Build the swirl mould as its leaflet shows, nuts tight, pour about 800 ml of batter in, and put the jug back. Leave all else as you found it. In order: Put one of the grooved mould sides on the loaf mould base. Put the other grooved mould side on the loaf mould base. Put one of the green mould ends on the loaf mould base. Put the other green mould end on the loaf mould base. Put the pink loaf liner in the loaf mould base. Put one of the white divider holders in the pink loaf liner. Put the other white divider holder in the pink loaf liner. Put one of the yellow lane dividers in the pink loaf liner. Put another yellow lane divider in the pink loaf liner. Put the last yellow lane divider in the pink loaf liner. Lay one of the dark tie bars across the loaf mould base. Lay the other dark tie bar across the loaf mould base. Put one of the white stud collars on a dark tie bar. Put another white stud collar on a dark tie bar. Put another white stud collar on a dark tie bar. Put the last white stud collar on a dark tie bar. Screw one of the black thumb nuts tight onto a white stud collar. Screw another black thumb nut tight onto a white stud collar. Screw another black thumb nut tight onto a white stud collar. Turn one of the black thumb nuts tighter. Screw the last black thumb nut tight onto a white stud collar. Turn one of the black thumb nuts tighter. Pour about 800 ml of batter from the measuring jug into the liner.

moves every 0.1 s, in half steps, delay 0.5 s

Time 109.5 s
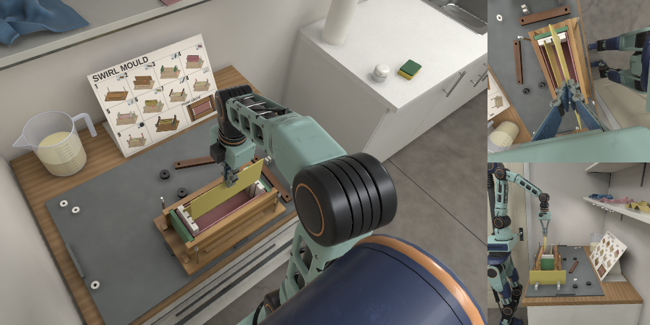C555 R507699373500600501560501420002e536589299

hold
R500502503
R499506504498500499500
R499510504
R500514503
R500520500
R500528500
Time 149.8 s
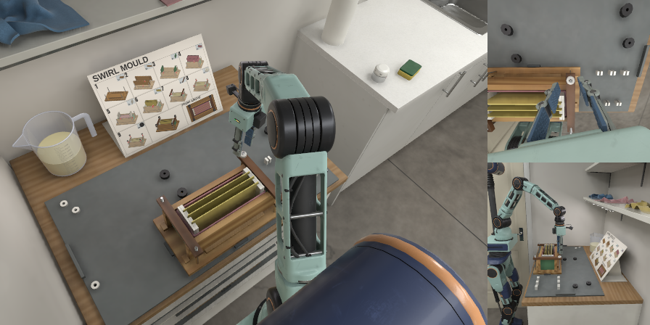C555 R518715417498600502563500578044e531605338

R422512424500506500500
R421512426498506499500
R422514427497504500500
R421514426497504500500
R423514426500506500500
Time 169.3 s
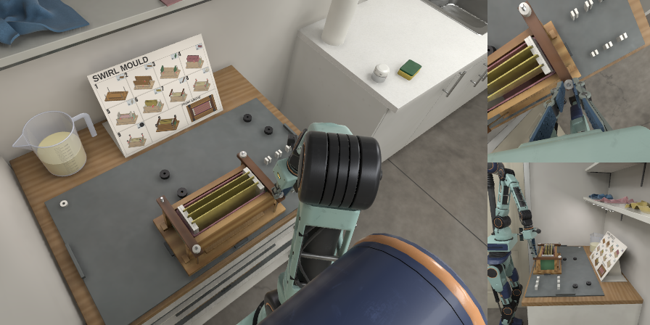C555 R547724381494598518593499537020e537591310

hold
hold
hold
hold
hold
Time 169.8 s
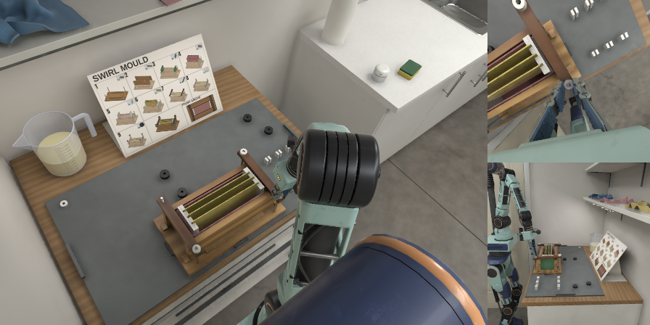C555 R547725381494598518593499537020e537591311

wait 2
R500480500
R497460500500500500510
R488442499500498500500
R474436501500496500500
R442454501502492501500
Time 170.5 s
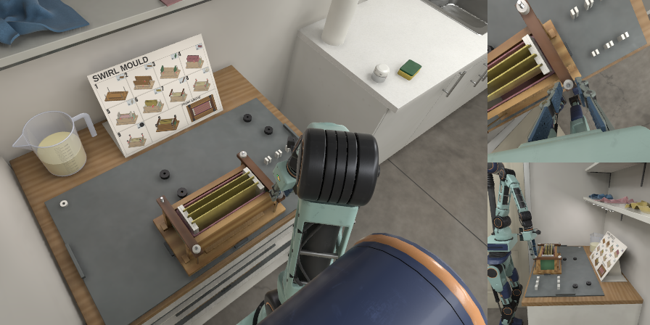C555 R547726381494598518593499537034e537592311

R412480502500488503500
R394500501500486503500
R390508503502486501500
R387512501503484502500
R388512499502484504500
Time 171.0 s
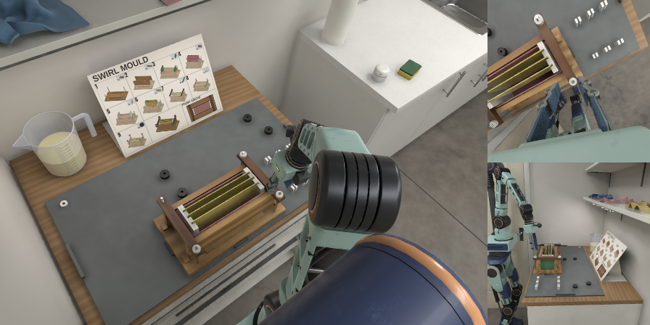C555 R543713381493598519592499539044e539589301

R390512500502484504500
R390512503502484504500
R389512502502484504500
R390510500502486504500
R389510502504486505500e451514519
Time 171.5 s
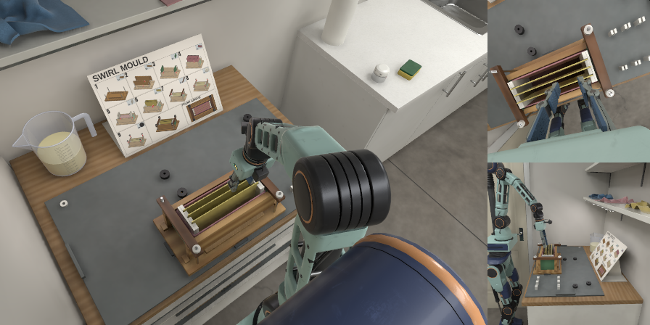C555 R511714381489598519585500552044e534590302

R389510502504486505500
R392510502502484504500
R392510502502484504500
R389512502503484502500
R390512500503486502500
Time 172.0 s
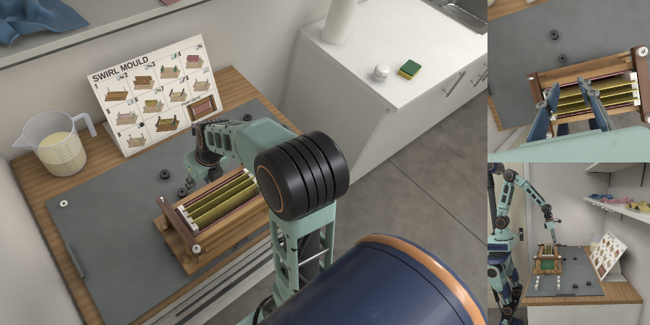C555 R481717382484597519577501564044e522593309

R392512502504486505500
R392510502504484505500
R392510502502484504500
R390510500502486504500
R389512502504486505500
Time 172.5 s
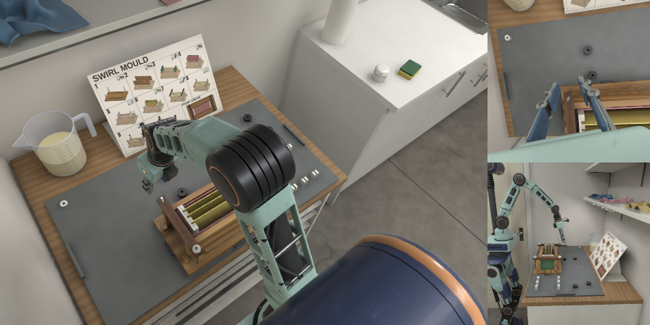C555 R454720383480596518568501573044e511598314

R389512502505484504500
R389512502503484502500
R389510502502484504500
R392512502504486505500
R394516501504486505500
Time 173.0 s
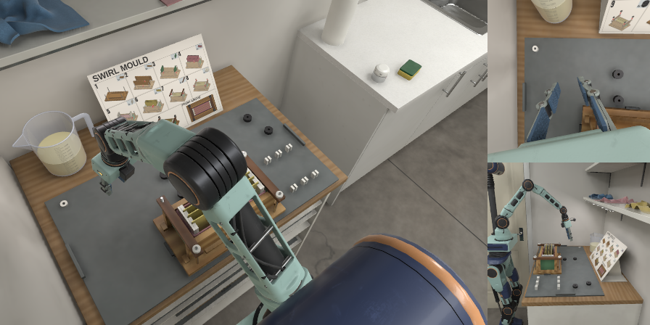C555 R425723383475596516558501582044e496607319

R404536501502486504500
R424560501503490502500
R456580502503494502500
R484586501
R500568503
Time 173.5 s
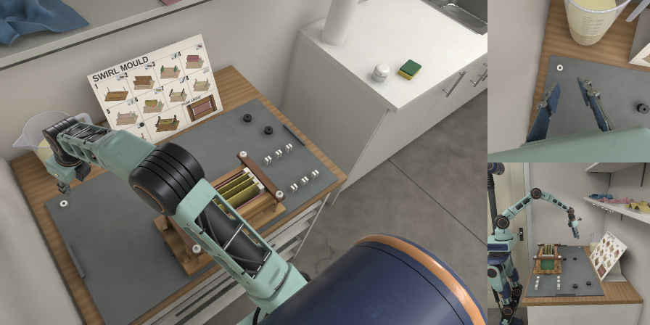C555 R394726384471595515546500589044e480623324

R503544502
R502522501
hold
hold
hold
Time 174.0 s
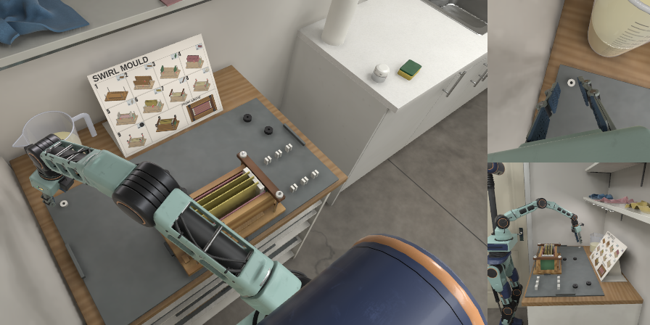C555 R381744384470594514540499592044e469643329

hold
R499514504
R498528506499500502500
R499534504
R499528502
R498516499
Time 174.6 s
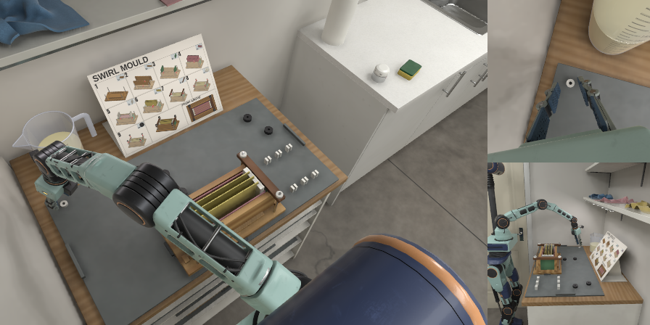C555 R381748384469594514540499592044e468645329

hold
hold
R501500498500500500460
R500500500500500500460
R500500500500500500460
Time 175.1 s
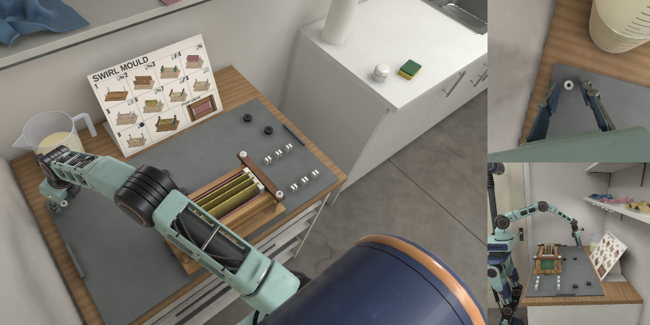C555 R381755385469594514540500592044e467650331

R500500500500500500469
hold
hold
hold
hold
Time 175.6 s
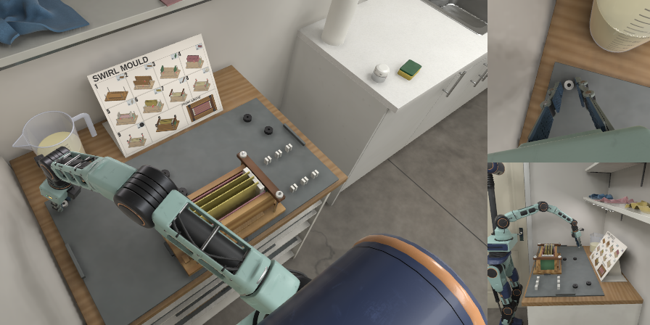C555 R381755385468594514540500592025e467650331

R502482501
R506462499
R520440497
R538432496
R563434492
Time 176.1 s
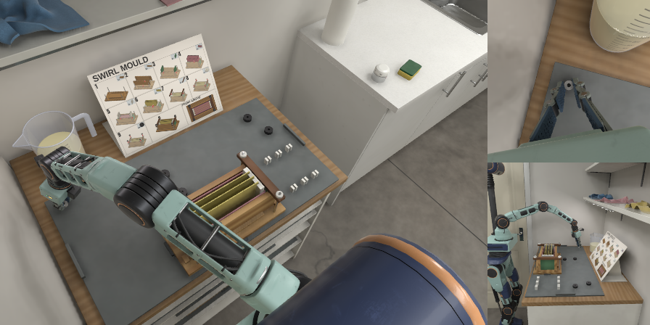C555 R381755385468594514540500592020e467650331

R586444489
R600452487e560410480
R602454486e563418479
R598456488e566428485
R598458488
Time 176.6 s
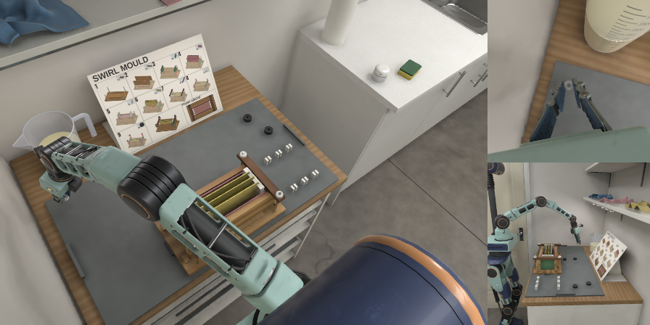C555 R386742384468594514540500592020e472639330

R600458487
R600456487
R600456487
R598456488
R601456488
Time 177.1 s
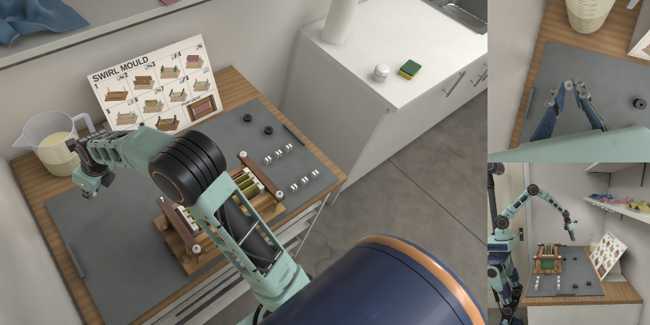C555 R413729381468593515540499592020e489615325

R600458487
R597464487
R590476490
R565508493
R538538496
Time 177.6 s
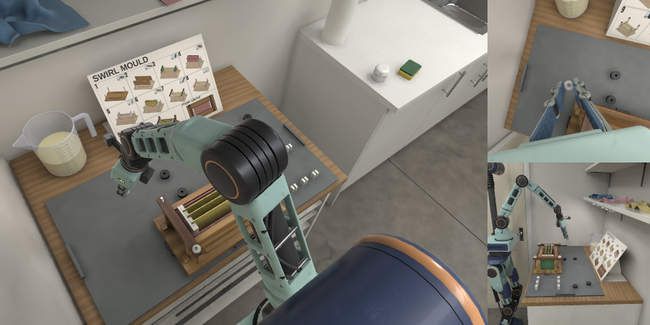C555 R439717377468594515540499592020e509600318

R516546499
R504536501
R502518501
R500506500
hold
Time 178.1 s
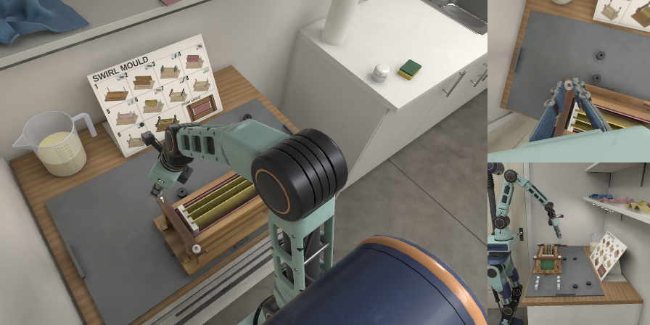C555 R461713374468594514540499592020e525592309

hold
R497502500
R496504502
R496508502
R499512502
R500516500
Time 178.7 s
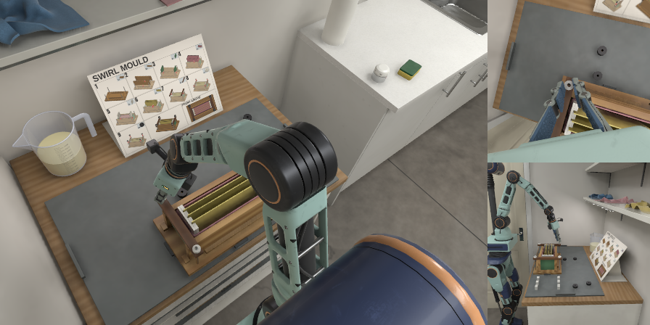C555 R463720374469594514539499592020e523594313

R500518500
R500516500
R500516500
hold
hold
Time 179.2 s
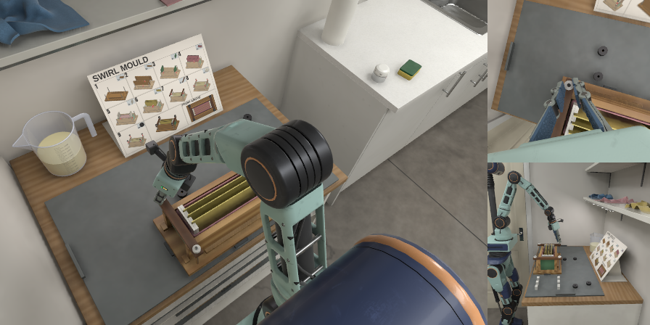C555 R462722374469594514539499592020e522594314

hold
hold
R500502500498500499514
hold
hold
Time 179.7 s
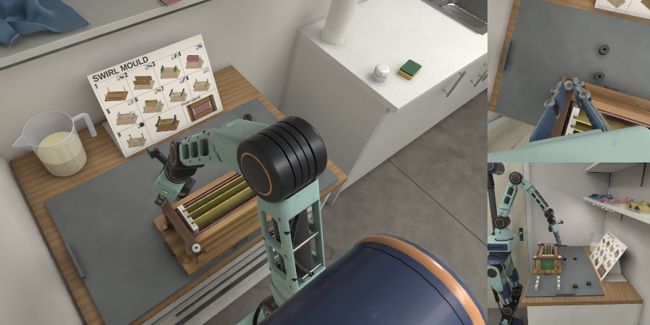C555 R462725374469594514540499592020e521596316

hold
hold
hold
R500484500
R502466501500502500522
R504450511500504497500
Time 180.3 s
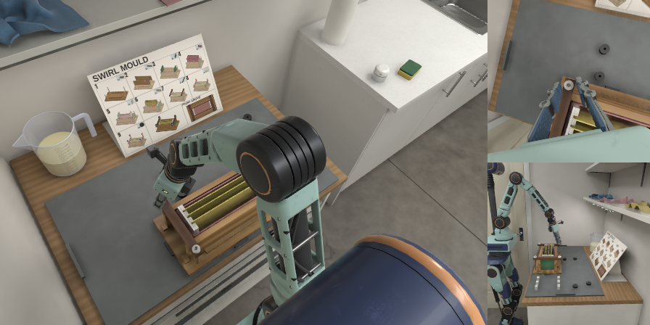C555 R462725374469594513540500592034e521596317

R508450523496506492500
R517482550489514482500
R525518574485522474500
R528546583483526470500
R530558577486524472500
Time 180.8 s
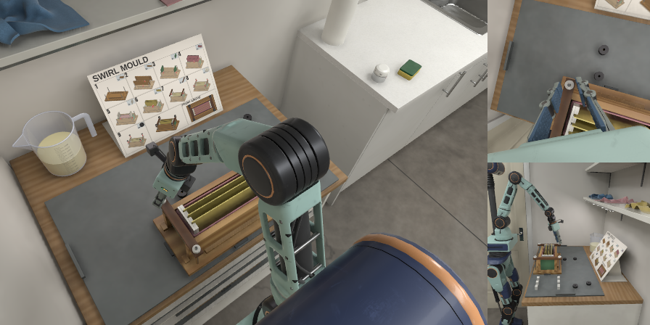C555 R462722374469594514540500592037e522595314

R524574558490518480500
R516588539492512487500
R507594520498506493500
R501584506501502498500
R498562499
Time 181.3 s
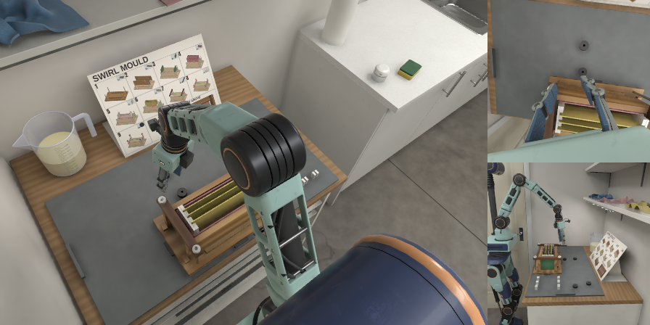C555 R467720388488599506553501584056e513600323

R498538499
R500518500
hold
hold
R500500500
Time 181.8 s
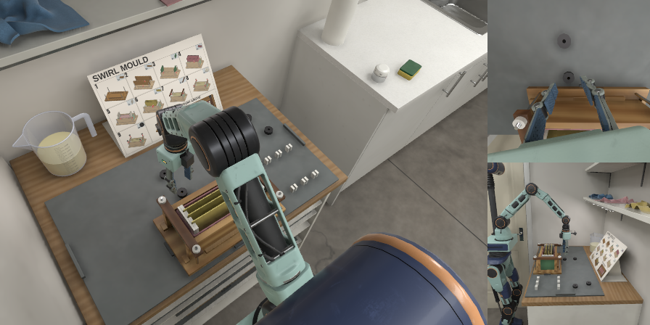C555 R471742398500600500562500579056e502615338

R500502500
R501510498500502500500
R501520498
R501528498
R500528500
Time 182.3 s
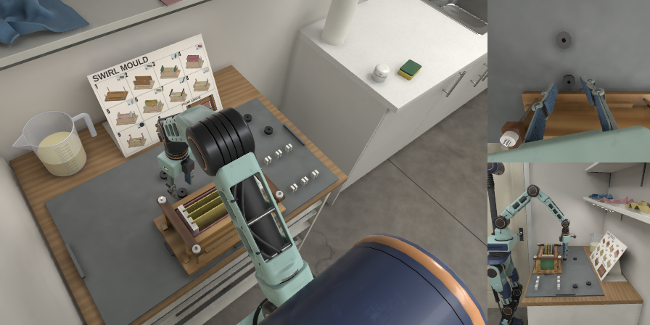C555 R471748398499600501562500579056e500618340

R500524500
R500520500
hold
R500502500
hold
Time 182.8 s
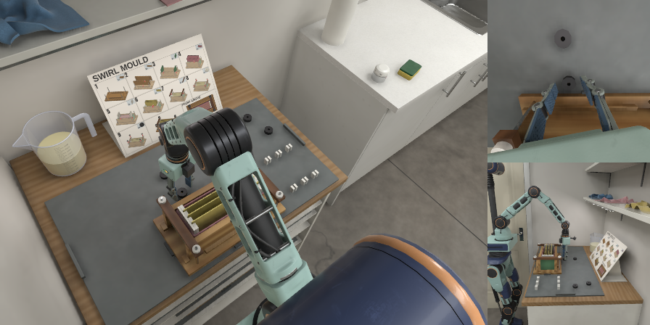C555 R471752397499600501562500578056e500619341

R500500500500500500460
R500500500500500500460
R500500500500500500460
R500500500500500500460
R500500500500500500463
hold
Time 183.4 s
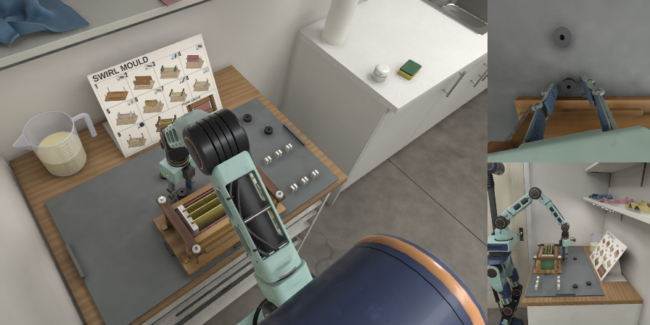C555 R471755397499600501562500578056e499622343

hold
hold
hold
hold
Re484504491
